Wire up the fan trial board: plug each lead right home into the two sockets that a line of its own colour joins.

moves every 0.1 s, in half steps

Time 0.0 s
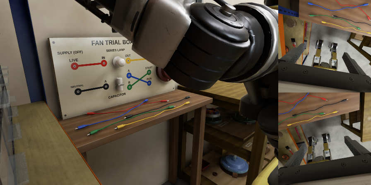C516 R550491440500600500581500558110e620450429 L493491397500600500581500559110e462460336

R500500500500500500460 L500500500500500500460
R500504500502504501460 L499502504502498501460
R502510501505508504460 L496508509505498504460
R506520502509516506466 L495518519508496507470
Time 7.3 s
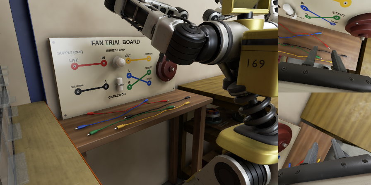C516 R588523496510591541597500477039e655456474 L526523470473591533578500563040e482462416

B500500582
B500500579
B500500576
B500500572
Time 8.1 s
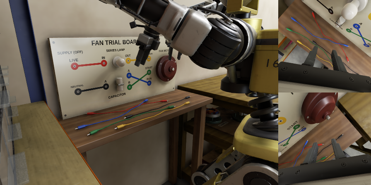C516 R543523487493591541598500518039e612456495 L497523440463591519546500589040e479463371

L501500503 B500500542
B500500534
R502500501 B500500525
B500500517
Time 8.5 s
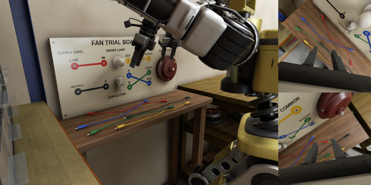C516 R534523483489591540596500527039e601456497 L493523432461591516537500593040e481462360

R501500503 L502500501500502500500 B500500509
hold
hold
hold
hold
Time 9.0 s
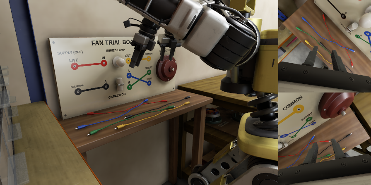C516 R533523483488591540596500528039e599456498 L492523431461591516537500593040e481463359

R496506500500504500486 L493506497500494500486
R492514499500510500500 L481514493500486500500
R484530498500518500500 L463528485500476500500
R477542498500522500500 L448538479500468500500
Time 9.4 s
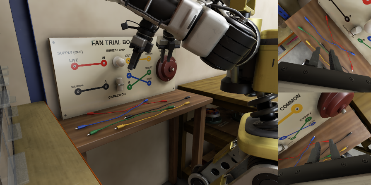C516 R532526483491591541598500521025e595456497 L488526429459591512528500596026e480464358

R470552499500524500500 L435548474500466500500
R466558499500526500500 L426556471500466500500
R465562497500526500500 L422560469500464500500
R467562498500526500500e431520484 L423560472500464500500
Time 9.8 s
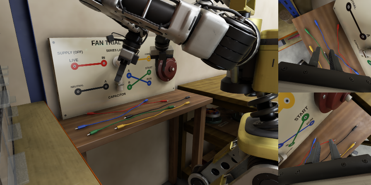C516 R525538482499591542600500503025e581459495 L473537423458591501502500600026e476471356

R467562498500526500500 L426558471500464500500
R467560498499524502500e440542494 L426558471500464500500
R467562498499524502500e446556500 L424560470499466502500
R468562498500526500500e448554497 L426562471499466502500
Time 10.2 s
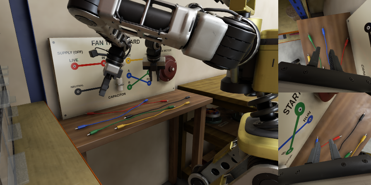C516 R518551482507591541599500484025e567467493 L457550417459591490476500597026e473478355

R468562498502526501500 L427562471500464500500
R469562496502524501500 L429562472500464500500
R475558497500524500500 L437560475500466500500
R481550499499524502500e471546493 L449554482502468501500
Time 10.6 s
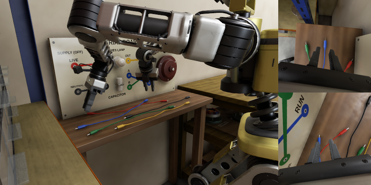C516 R511564482515590540594499465025e557478490 L442564412464591479451501587026e471487356

R489536500499520502500e486542503 L468540488501474503500
R496522500500512500500e492532503 L483526493499482502500
R498510499500506500500 L494512498
L500504500500498500500
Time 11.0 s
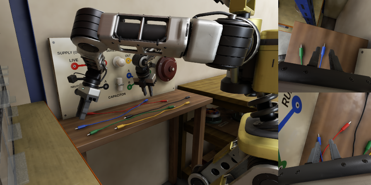C516 R510570482519591538590500455025e554485491 L437570410466591474439500580026e471492359

hold
L500500500
R499502502 L500502500
R494516509 L500516500
R490532515500502500500 L500532500500498500500
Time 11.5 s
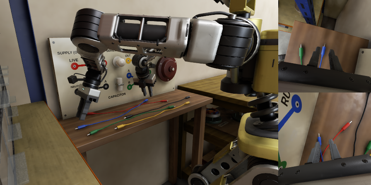C516 R509571482519591538589500455025e554485491 L437571410466591474439500580026e471493360

R486540518 L500542500e501516509
R486540518 L501542498e500518511
R490532515 L501532498e500514504
R494522510 L500524500501500498500e500512504
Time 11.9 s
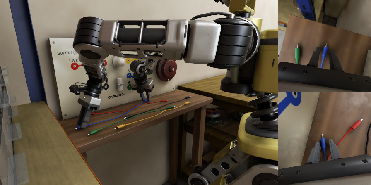C516 R507579486520591538589500455025e552491490 L437580409467591474439500579026e471497362

R496510505
hold
hold
R499504502499500502475 L502506501500500500474
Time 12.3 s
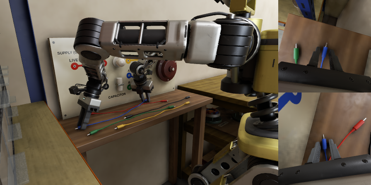C516 R506580486519591538589500455025e552492490 L437580410467591474438500579026e471497362

hold
hold
hold
hold
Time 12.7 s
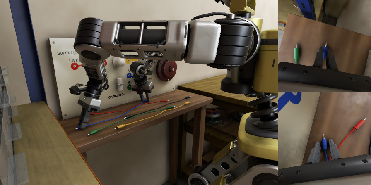C516 R506580486519591537589500455020e552492490 L437580410467591474438500579011e471497362

hold
hold
hold
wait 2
R499500502500498500500 L499498502501504498500
